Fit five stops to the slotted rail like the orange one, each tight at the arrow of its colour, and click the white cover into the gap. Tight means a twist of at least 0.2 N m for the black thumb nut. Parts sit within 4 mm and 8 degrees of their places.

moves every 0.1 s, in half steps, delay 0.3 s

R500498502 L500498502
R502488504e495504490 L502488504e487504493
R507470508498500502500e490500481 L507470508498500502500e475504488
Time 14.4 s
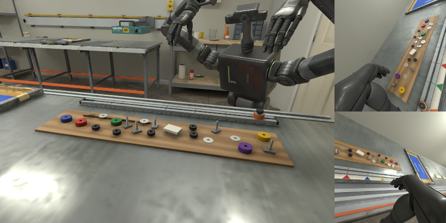C525 R517522486500600500428500431096t515488623i521606624m504606625r487607622l472604602e504508567 L583517408500600500572500569096t515512623i521394624m504394625r487393622l472396602e663516412

R509452507e490492475 L507450510e465496487
R507442508e496480474 L507442508e459484491
R502446504e500476478 L502444504e460480497
R498456500e501476484 L498456498e466482501
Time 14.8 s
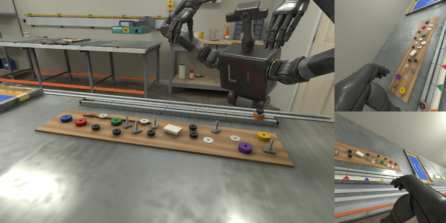C525 R518516486499600499428499431096t515488623i521606624m504606625r487607622l472604602e503507564 L584511409499600499572501569096t515512623i521394624m504394625r487393622l472396602e659515410

R494470496e501478490 L494470496500500498500e480480502
R494484494502500498500e500486494 L494484494502500498500e494482502
R496498496e497502490 L496498498e498492500
L498504498
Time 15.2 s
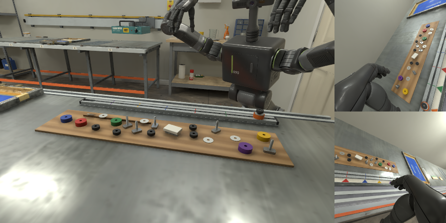C525 R518507486499600500428499431096t515488623i521606624m504606625r487607622l472604602e503502561 L584502409499600500572501569096t515512623i521394624m504394625r487393622l472396602e652511410

hold
hold
hold
hold
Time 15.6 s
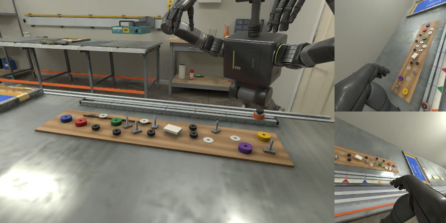C525 R517507485500600501428501431096t515488623i521606624m504606625r487607622l472604602e502502560 L583502408500600501572500569096t515512623i521394624m504394625r487393622l472396602e652511410

B502496506
B506490518
B512483531
L494498504 B517475543
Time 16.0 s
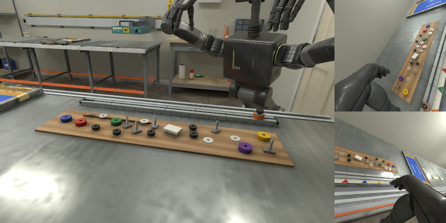C525 R517507485500600500428500430096t515488623i521606624m504606625r487607622l472604602e502502559 L584502408500600500572500570096t515512623i521394624m504394625r487393622l472396602e653510410

B522469554
B525465563
B528462569
B530459573
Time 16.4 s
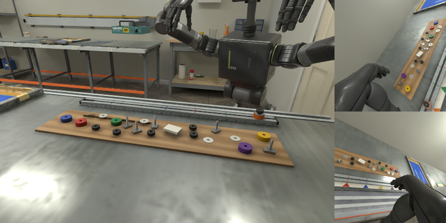C525 R513507474500600500437500422096t515488623i521606624m504606625r487607622l472604602e488502546 L589502405500600500562500578096t515512623i521394624m504394625r487393622l472396602e656510416

B530459574
B529460573
B527462568
B526465564
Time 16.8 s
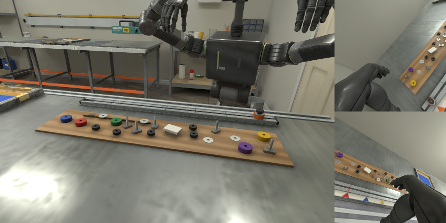C525 R509507453500600500456500410096t515488623i521606624m504606625r487607622l472604602e470502517 L598502403500600500544500590096t515512623i521394624m504394625r487393622l472396602e662510428

B522470554
B517475544
B512482532
B507489519
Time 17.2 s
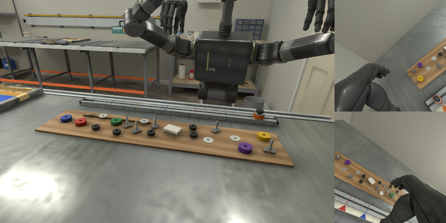C525 R509507434500600500474500403096t515488623i521606624m504606625r487607622l472604602e459502490 L606502402500600500526500597096t515512623i521394624m504394625r487393622l472396602e665510439

hold
hold
hold
hold
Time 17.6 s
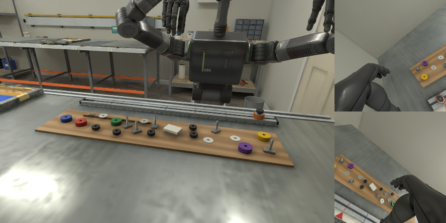C525 R510507428500600500481500402096t515488623i521606624m504606625r487607622l472604602e456502480 L609502402500600500519500598096t515512623i521394624m504394625r487393622l472396602e665510443

hold
hold
hold
hold
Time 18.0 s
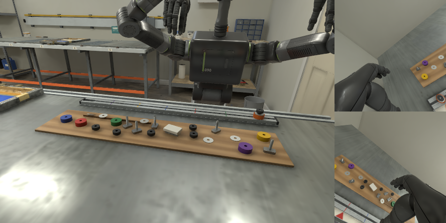C525 R511507428500600500480500402096t515488623i521606624m504606625r487607622l472604602e456502480 L610502402500600500520500598096t515512623i521394624m504394625r487393622l472396602e665510443

hold
Ri499500500m500490500r500497501
Ri497500500m500466493r500476499l501488505
Ri495500500m501445471r501442481l505457504
Ri495500500m502451457r502440455l507437481
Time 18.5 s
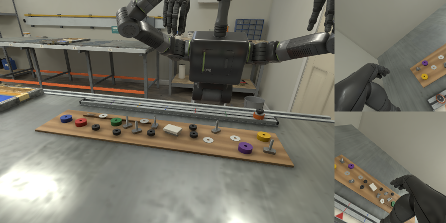C525 R511507428500600500480500402096t515488623i521606624m504604625r487606622l472604602e456502480 L609502402500600500520500598096t515512623i521394624m504394625r487393622l472396602e665510443

Rm502473461r502462451l505450456
Rm501492479r501489467l503477458
Rm501498493r501499488
Rm500499495r501500498
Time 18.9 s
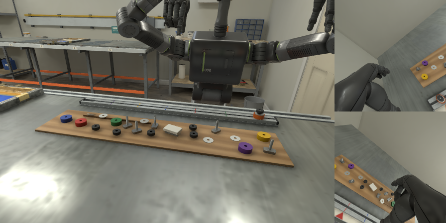C525 R511507428500600500480500402072t515488623i516605624m506545585r489541582l478541586e456502480 L609502402500600500520500598096t515512623i521394624m504394625r487393622l472396602e665510443

Rr501500498l501500498
R502504498t500504501i500491502r500500496l500501496 L506498502
R513522487500498500500t500509502i500485502e498496504 L526498496e519498515
R526544474500496500500t500511501i500484501e500490506 L546498492e536496529
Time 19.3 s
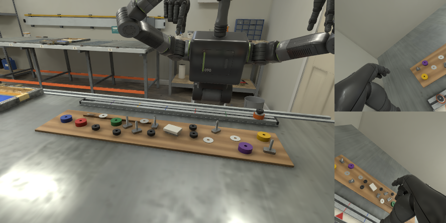C525 R511507428500600500480500402071t515488623i515605624m506543575r490540570l479538563e456502480 L609502402500600500520500598096t515512623i521394624m504394625r487393622l472396602e665510443

R539564461498494500500t500513500i500488500e506500494 L564498491e547496539
R546578452498492500500t500511500i500489500e514520473 L571498490e549496542
R548584446500492500500t500511500i500488500 L573498486e548494546
R548584446500492498500t500512500i500488500 L571498487e539494541
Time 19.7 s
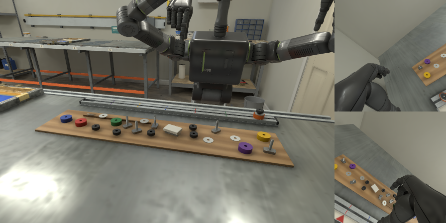C525 R515515423500600500483500401051t515500625i515588625m506543575r490540567l479539560e457501480 L617502401500600500520500598096t515512623i521394624m504394625r487393622l472396602e671510448

R548584446498492498500t500511500i500488500 L569496489e531500532
R546582448498492498500t500510500i500495500 L564496491
R546584448498492500500t500509500i500495500 L550498492
R546584448500494500500t500499500 L532496496
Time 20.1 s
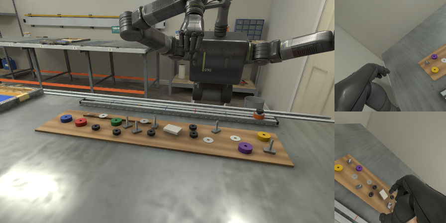C525 R526533411500600500489500401029t515514625i515574626m506543575r490540567l479539560e461508472 L632502397499600500520500598096t515512623i521394624m504394625r487393622l472396602e680509456

R546584448500494500500t501511498i502484496m500500498r500501498l500500499 L512496499
R544582450498492498500t500502500i500499500m500501500r500500499l501500500
R541578455t499505500
R531570465498496500500t499500501m500500501r500500501
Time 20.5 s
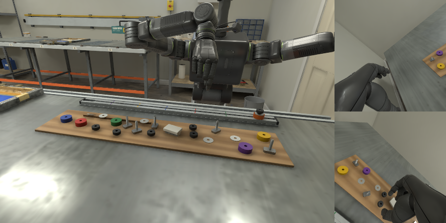C525 R536550400500600501494501400019t515520624i516566625m506543574r490540566l479539560e469516463 L640502396499600500520500598096t515512623i521394624m504394625r487393622l472396602e682510458

R519558481498496500500
R507538491
R500518500 L498496504
hold
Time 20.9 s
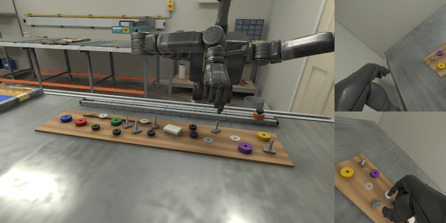C525 R543565392500600500498500400016t515524625i516568626m506544574r490540566l479539560e475524458 L640502396499600500520500598096t515512623i521394624m504394625r487393622l472396602e682510458

hold
R500498502
hold
hold
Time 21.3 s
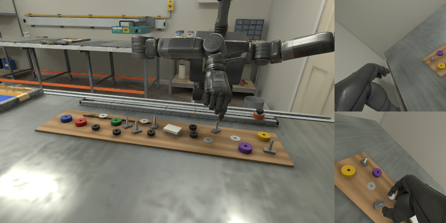C525 R543568392500600500498500400016t515525625i516568626m506543574r490540566l479539560e474525458 L640502396499600500520500598096t515512623i521394624m504394625r487393622l472396602e682510458

R498496502
R498494504 L496496504
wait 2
L498496504
hold
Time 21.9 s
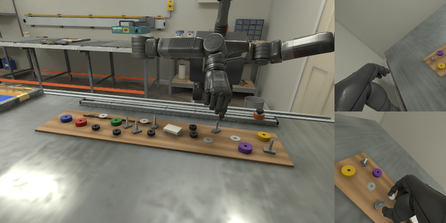C525 R543568392500600500498500400016t515525625i516568626m506543574r490540566l479539560e474525458 L640502396499600500520500598096t515512623i521394624m504394625r487393622l472396602e682510458

R498498502t500503500i499498500
R498512502t500507500i500494500
R498530502t500507500
R498540502t500506500i500494500
R498534502t500506500i500494500
R498522502t500506500i500494500
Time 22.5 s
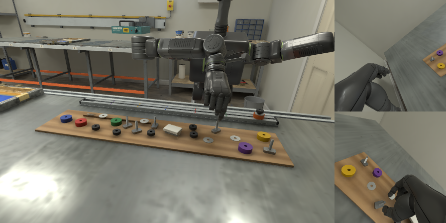C525 R543571392500600500498500400008t515530625i515564626m506543574r490540566l479539560e474526458 L640501396499600500520500598096t515512623i521394624m504394625r487393622l472396602e682510458

R498508502t500506500i501493500
Rt500506500i501493500
Ri501497500
Rt500505498i501494498m500500499r500500499l500500499
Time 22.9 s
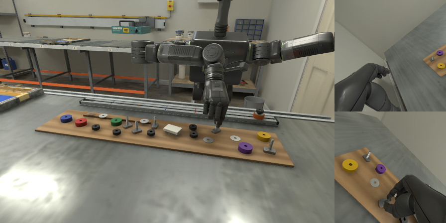C525 R543576392500600500498500400000t515536625i516558626m506543574r490540566l479539560e474529457 L640502396499600500520500598096t515512623i521394624m504394625r487393622l472396602e682510458

Rt501509496i502489495m500500497r500500497l500500498
Rt501510496i501492496l500500497
Rt501508497i500496498m500500497r500500497
Rt501506498m500500497r500500497l500500497
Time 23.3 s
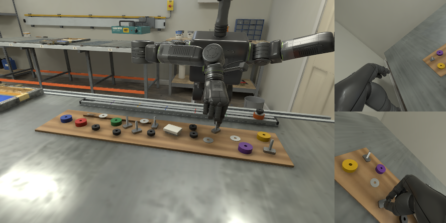C525 R543576392500600500498500400000t515536625i516554626m506543573r490540565l479539559e474529457 L640501396499600500520500598096t515512623i521394624m504394625r487393622l472396602e682510458

Rm500500497r500500497
Ri501493498m500500497r500501498l500501498
hold
Rr499501499l500501499
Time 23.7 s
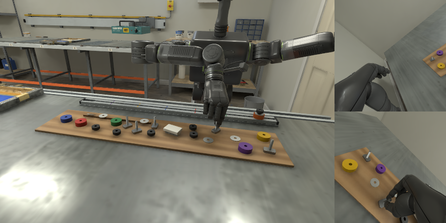C525 R543576392500600500498500400000t515538624i516556626m506544569r490540561l479539555e474529457 L640501396499600500520500598096t515512623i521394624m504394625r487393622l472396602e682510458

Rt501507498i501492497m500501499
Rt501508498m500501498r500501498l500501499
Rr500501498l500501498
Rt502509497m500500498
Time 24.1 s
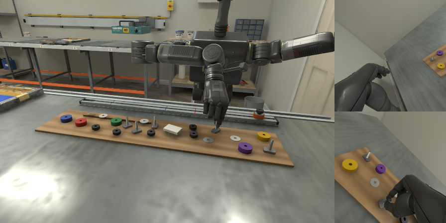C525 R543576392500600500498500400000t515538624i516556626m506544567r490541560l478540554e474529458 L640501396499600500520500598096t515512623i521394624m504394625r487393622l472396602e682510458

Rm500500498r500501498
Ri502491497
Rl500500499
Rm500500499
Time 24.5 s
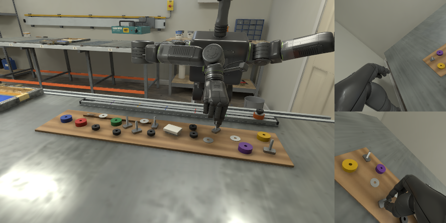C525 R543576392500600500498500400000t515538624i516556626m506545565r490542558l478541552e474529458 L640501396499600500520500598096t515512623i521394624m504394625r487393622l472396602e682510458

R498480502t501509497i501490496r500501499
R498456502m500500499
R498436502
R498432504t502510497
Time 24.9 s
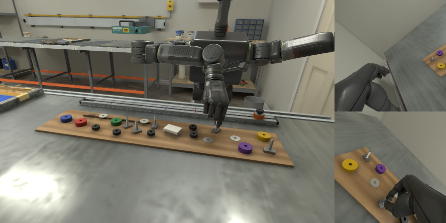C525 R543575392500600500498500400000t515538624i517556626m506545564r490543557l478541551e474529458 L640502396499600500520500598096t515512623i521394624m504394625r487393622l472396602e682510458

R479436514500504500500
R450446526500510498500i502490497
R419464538498516498500
R401484546496520496500t502511497i502489496
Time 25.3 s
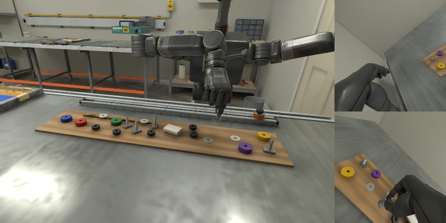C525 R542562393500600500497500400000t515538624i516556625m506545563r490543556l478541551e474522459 L640501396499600500520500598096t515512623i521394624m504394625r487393622l472396602e682510458

R394496550494522496500
R392498552496524498500i501488496
R394498552496522498500
R394498552496522498500
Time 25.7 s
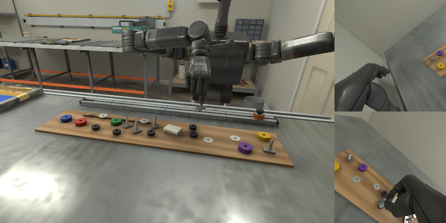C525 R523558401502600496484497401000t515538624i517556626m506545563r490543556l478541551e459521469 L640501396499600500520500598096t515512623i521394624m504394625r487393622l472396602e682510458

R394500552496522498500
R392498552496522500500
R392498550494522500500
R394498550494522500500e455512594
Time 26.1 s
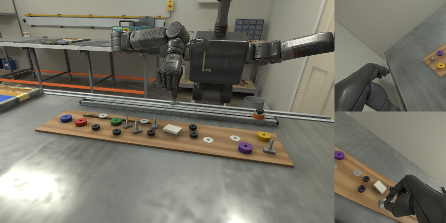C525 R501558411503600492468493405000t515538625i516556626m506545563r490543556l478541551e444524485 L640501396499600500520500598096t515512623i521394624m504394625r487393622l472396602e682510458

R394498552496522498500e465510593
R394496552496522498500e469514597
R394498552494522500500e477518594
R394498552494522500500e483520594
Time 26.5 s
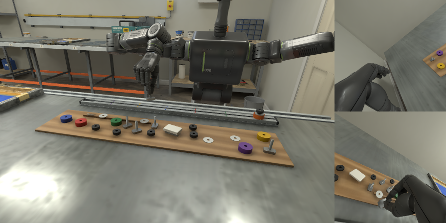C525 R479558421501599488454490412000t515538625i516556626m506545563r490543556l478541551e435527505 L640501396499600500520500598096t515512623i521394624m504394625r487393622l472396602e682510458

R394500552494522500500e491518589
R396498550494522500500
R394498550494522502500
R394498552494524502500
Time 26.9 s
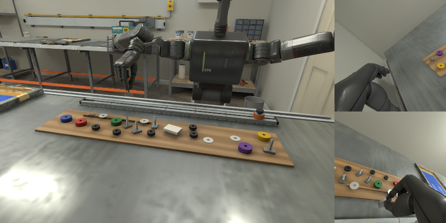C525 R457558431500599484441487421000t515538625i516556626m506545563r490543556l478541551e430531525 L640501396500600500520500598096t515512623i521394624m504394625r487393622l472396602e682510458

R394498552494524502500 L500498502
R396498552494522500500
R396500550494522502500
R400504550494522502500
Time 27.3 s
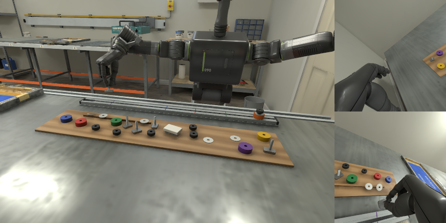C525 R438558440496598480430483430000t515538625i516556626m506545563r490543556l478541551e431533538 L640501396500600500520500598096t515512623i521394624m504394625r487393622l472396602e682510458

R425524538496516502500
R456550523498510502500e506510530
R485558509
R496546502
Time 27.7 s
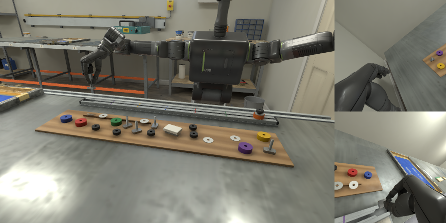C525 R415560450492597477420480443000t515538625i516556626m506545563r490543556l478541551e434536553 L640501396500600500520500598096t515512623i521394624m504394625r487393622l472396602e682510458

R502530502
hold
hold
hold
